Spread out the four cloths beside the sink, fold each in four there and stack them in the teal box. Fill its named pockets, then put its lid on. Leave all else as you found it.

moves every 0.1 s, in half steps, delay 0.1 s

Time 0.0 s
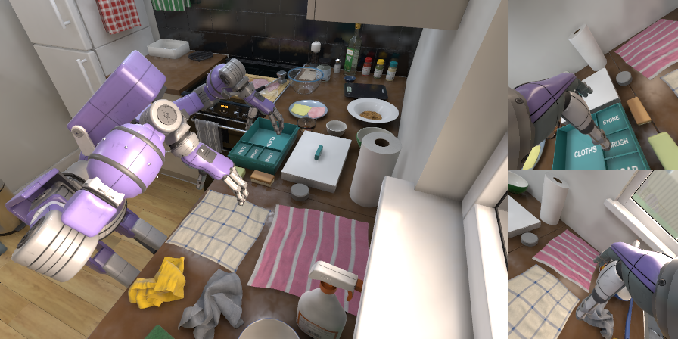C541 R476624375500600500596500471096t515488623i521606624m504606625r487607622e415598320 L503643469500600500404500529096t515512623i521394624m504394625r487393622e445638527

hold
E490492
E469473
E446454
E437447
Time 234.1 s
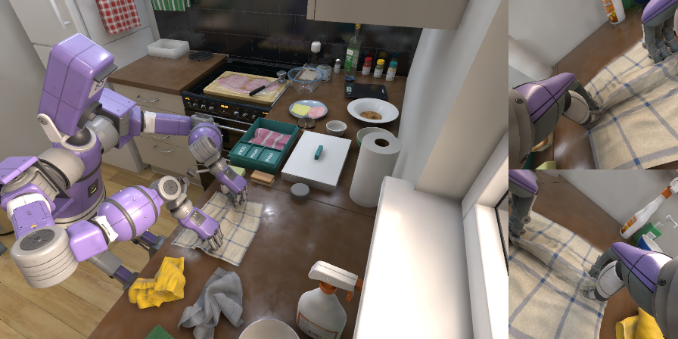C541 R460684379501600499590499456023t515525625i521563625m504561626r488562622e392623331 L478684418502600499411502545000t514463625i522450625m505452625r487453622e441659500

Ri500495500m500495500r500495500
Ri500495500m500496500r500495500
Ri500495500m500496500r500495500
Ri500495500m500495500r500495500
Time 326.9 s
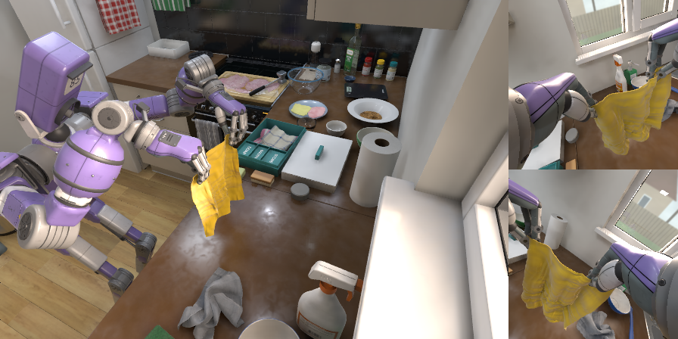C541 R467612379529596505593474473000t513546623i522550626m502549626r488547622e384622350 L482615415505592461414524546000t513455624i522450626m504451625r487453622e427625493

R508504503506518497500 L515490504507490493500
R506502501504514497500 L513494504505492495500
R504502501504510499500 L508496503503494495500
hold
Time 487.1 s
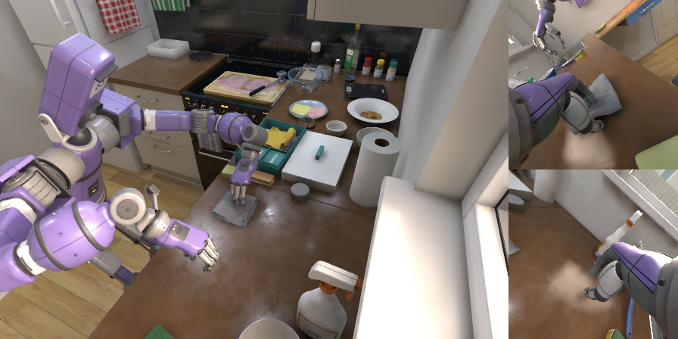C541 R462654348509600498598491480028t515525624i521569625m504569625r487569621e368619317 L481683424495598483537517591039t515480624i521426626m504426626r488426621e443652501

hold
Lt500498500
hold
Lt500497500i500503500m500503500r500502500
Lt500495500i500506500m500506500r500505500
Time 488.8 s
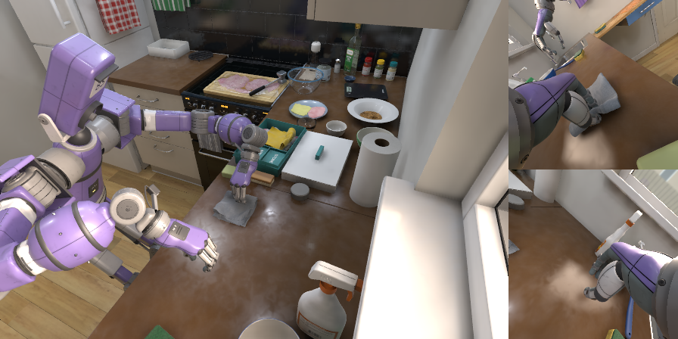C541 R462654348509600498598491480028t515525624i521569625m504569625r487569621e368619317 L481683423495599483537517591002t515466625i521449626m504449625r488442621e443652501

Lt500494500r500505500
Lt500493499r500505500
Lt501483494i499510496m501506497r500508500
Lt503468486i497519491m501511494
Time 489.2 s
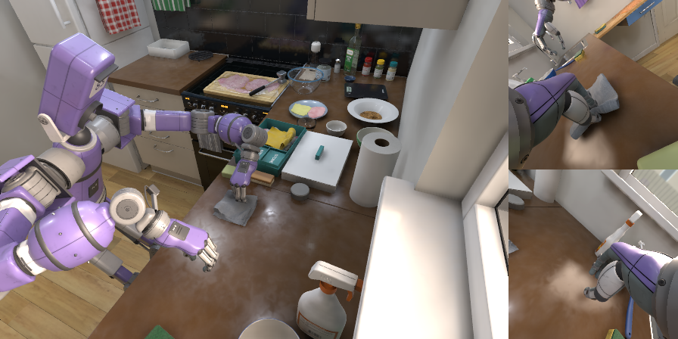C541 R462654348509600498598491480028t515525624i521569625m504569625r487569621e368619317 L481683423495598483537517591001t515466626i521449626m504451627r487448622e443652501

Lt505459478i496525487m501514491
hold
hold
hold
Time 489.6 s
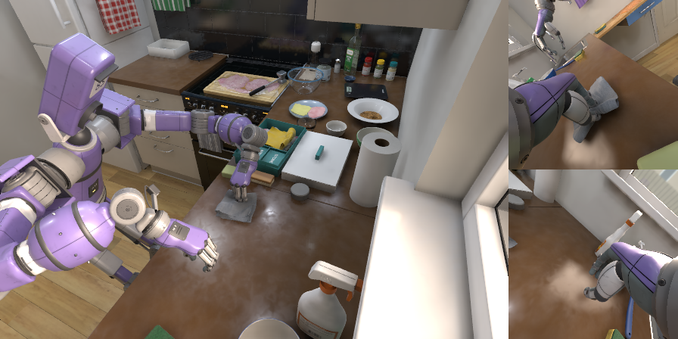C541 R462654348509600498598491480028t515525624i521569625m504569625r487569621e368619317 L481683423495598483537517591000t516463625i522450626m505452626r488453621e443652501

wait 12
L500496498
L499490496502500500500
L497480494504500497500e504482499
L497472492504500497500e506476497
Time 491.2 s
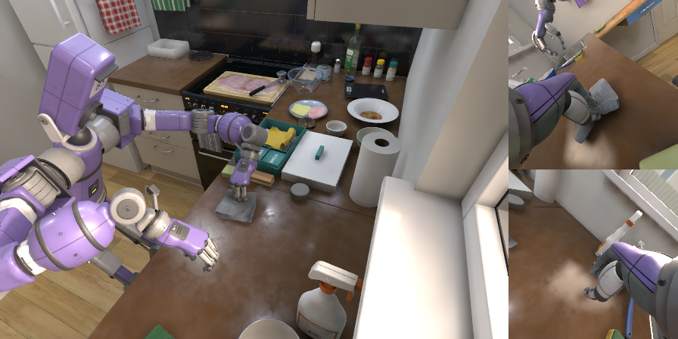C541 R462654348509600498598491480028t515525624i521569625m504569625r487569621e368619317 L480681423495599484537516592000t516463625i522450626m505452626r488453621e443652501

L497466492504500497500
L497464490506500499500
L497460492506498499500
L497460492506496499500
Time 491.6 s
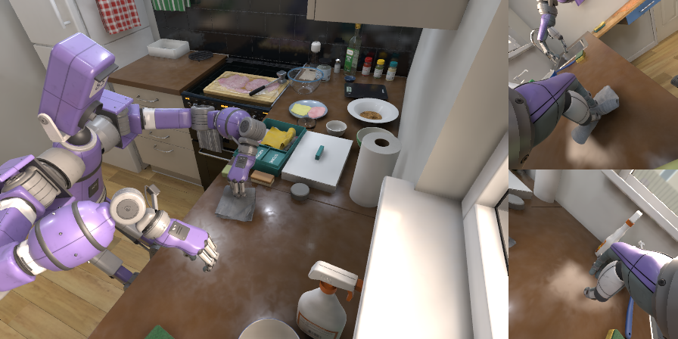C541 R462654348509600498598491480028t515525624i521569625m504569625r487569621e368619317 L480674421497599488537512592000t516463625i522450626m505452626r488453621e444647499

L497460492504494497500
L497462494504492497500
L497462496504490499500
L497464496502490500500
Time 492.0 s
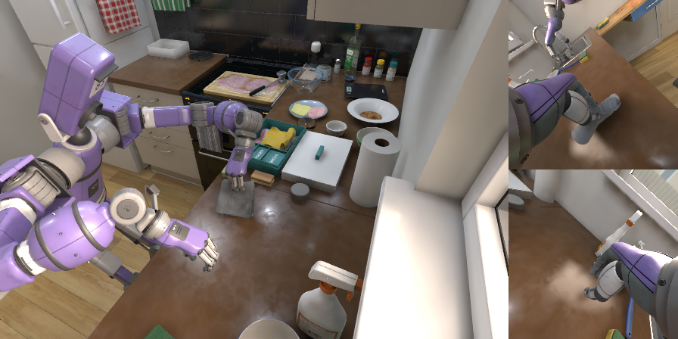C541 R462654348509600498598491480028t515525624i521569625m504569625r487569621e368619317 L479665420499600491532509594000t516463625i522450626m505452626r488453621e445642498

L499470496502490500500
L500476498502490498500
L498482498502492498500
L500488498500496500500
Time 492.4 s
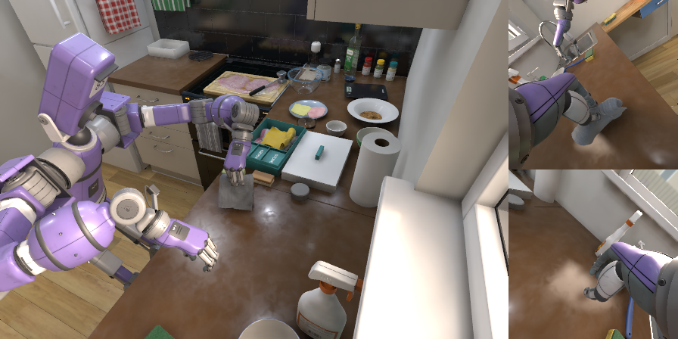C541 R462654348509600498598491480028t515525624i521569625m504569625r487569621e368619317 L479659420500600493525507597000t516463625i522450626m505452626r488453621e445639499

hold
hold
hold
hold
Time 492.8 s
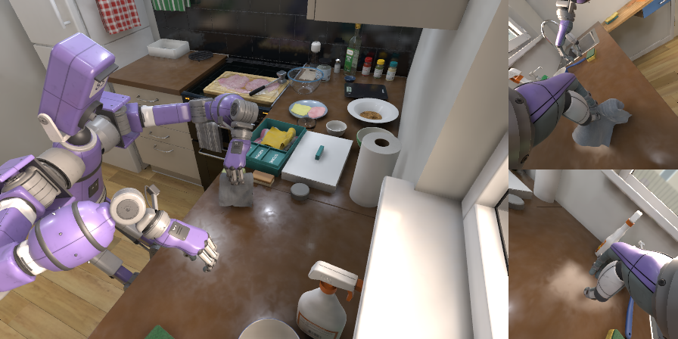C541 R462654348509600498598491480028t515525624i521569625m504569625r487569621e368619317 L479658419500600493524507597000t516463625i522450626m505452626r488453621e445638499

hold
hold
hold
hold
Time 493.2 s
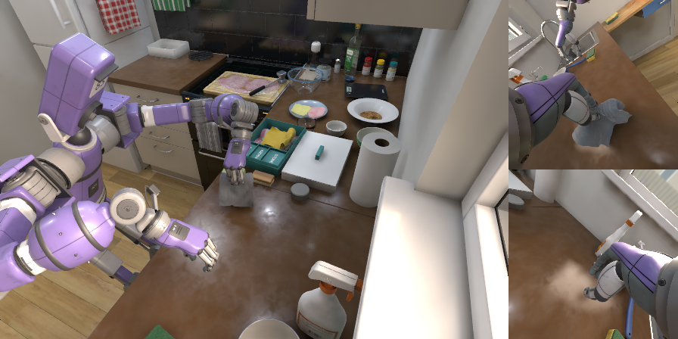C541 R462654348509600498598491480028t515525624i521569625m504569625r487569621e368619317 L479658419500600493524507597000t516463625i522450626m505452626r488453621e445638499

hold
hold
hold
hold
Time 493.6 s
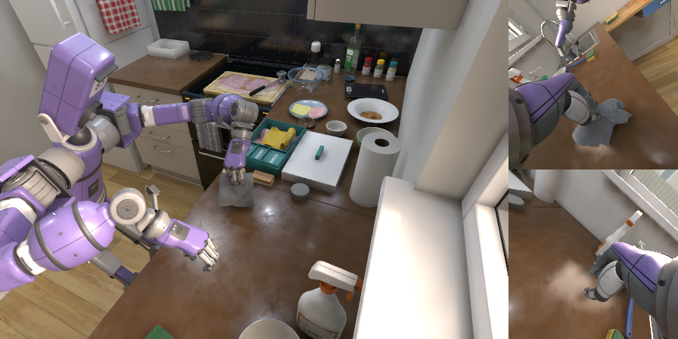C541 R462654348509600498598491480028t515525624i521569625m504569625r487569621e368619317 L479658419500600493524507597000t516463625i522450626m505452626r488453621e445638499

hold
hold
L501494504500494500500
L501486506502490500500
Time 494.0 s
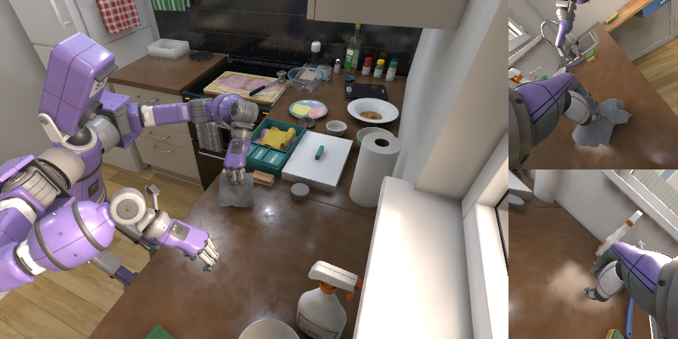C541 R462654348509600498598491480028t515525624i521569625m504569625r487569621e368619317 L479658419500600493524507597000t516463625i522450626m505452626r488453621e445638499

L499478510502486500500
L500474512502480502500e495480521
L502468514500476502500
L502462516500474500500
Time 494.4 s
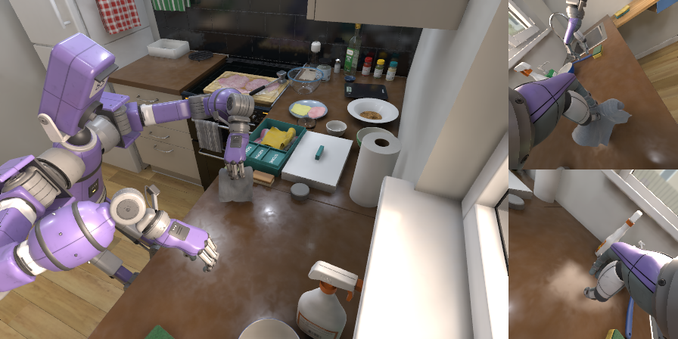C541 R462654348509600498598491480028t515525624i521569625m504569625r487569621e368619317 L479653422500600494511506599000t516463624i522450626m505452626r488453621e445636502

L503462518502472500500
L503462518502472502500
L502464516502474502500
L502466516502476502500
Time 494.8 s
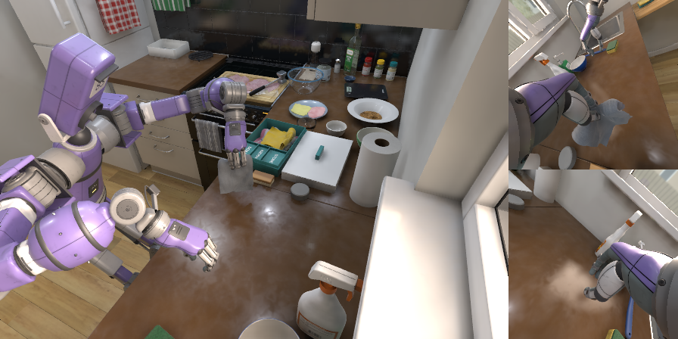C541 R462654348509600498598491480028t515525624i521569625m504569625r487569621e368619317 L480645425501600495491505599000t515463624i522450626m505452626r488453621e443631506

L502470514502478502500
L501476510502482500500
L501484506500488500500
L501490504500492500500
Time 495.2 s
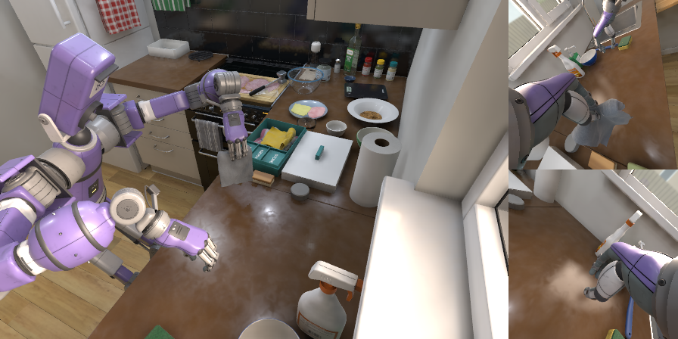C541 R462654348509600498598491480028t515525624i521569625m504569625r487569621e368619317 L480639428501600497476504597000t515463624i522450626m505452626r488453621e442627508

L500494502
hold
hold
hold
B502502500
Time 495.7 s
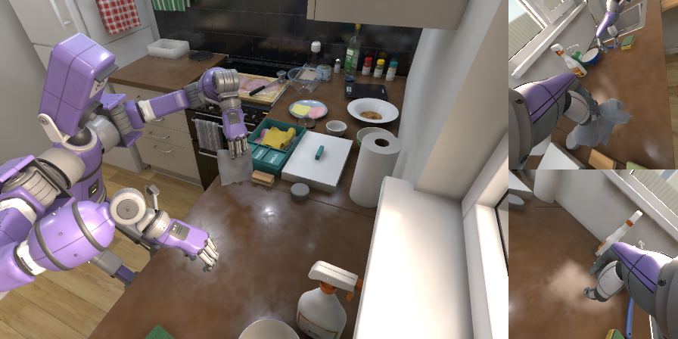C541 R462654348509600498598491480028t515525624i521569625m504569625r487569621e368619317 L480638428501600497474504596000t515463624i522450626m505452626r488453621e442626509

B506509500
B511517500
L505502505 B516524500
B518527500
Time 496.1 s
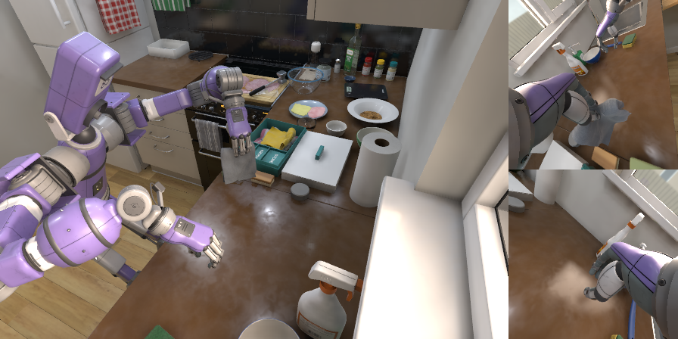C541 R466654351509600498597491480028t515525624i521569625m504569625r487569621e371619320 L484638432501600497474503597000t515463624i522450626m505452626r488453621e445626511

B517526500
B513520500
B507511500
hold
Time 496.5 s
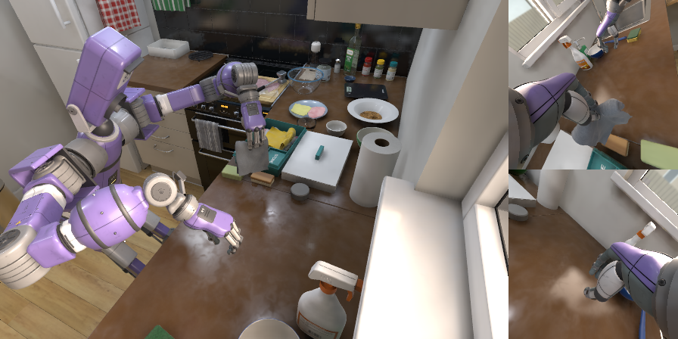C541 R476654359509600498598491480028t515525624i521569625m504569625r487569621e381619328 L494639440501600496474504597000t515463624i522450626m505452626r488453621e455626520

hold
hold
hold
hold
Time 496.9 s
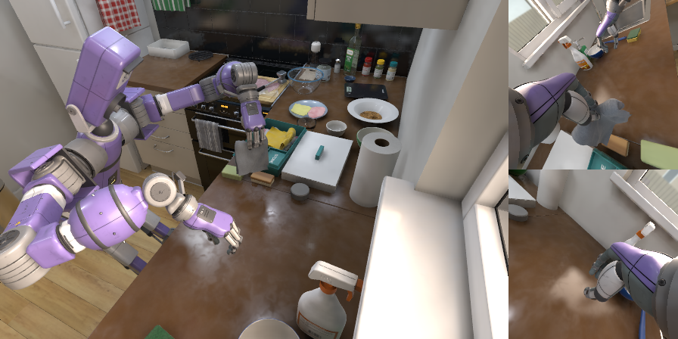C541 R476654359509600498597491480028t515525624i521569625m504569625r487569621e382619328 L494638440501600497474504597000t515463624i522450626m505452626r488453621e456626520

hold
hold
hold
hold
